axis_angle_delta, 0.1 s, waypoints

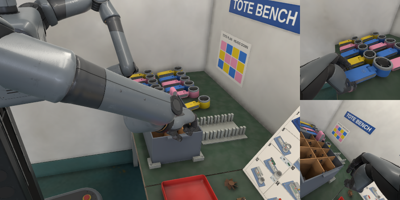R 489 -330 964, 33 11 -94, 89 29 35, 18, tips 17 29 123, 25 64 124, 6 64 124, -13 41 66. L 493 190 838, 48 -11 -87, -10 -99 7, 34, tips 16 -21 124, 26 -72 125, 6 -72 124, -13 -40 61. Base. Camera 206 -813 1403, 29 81 -50, 94 -34 -1

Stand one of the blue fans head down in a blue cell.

right position: 0.0 0.1 0.0; rotation: -0.47 0.75 0.46 0.4; gripper: 1.9; thumb: 0.0 -0.1 0.0; index: 0.0 -0.1 0.0; middle: 0.0 0.0 0.0; ring: 0.0 0.0 -0.1
left position: -1.2 -4.3 6.3; rotation: -0.78 0.27 0.56 31.6; gripper: 1.9; thumb: 0.4 -3.3 -1.1; index: -0.1 1.8 -0.5; middle: 0.0 1.5 -0.5; ring: 0.0 -0.1 -0.3
base: 0.0 0.0 0.0
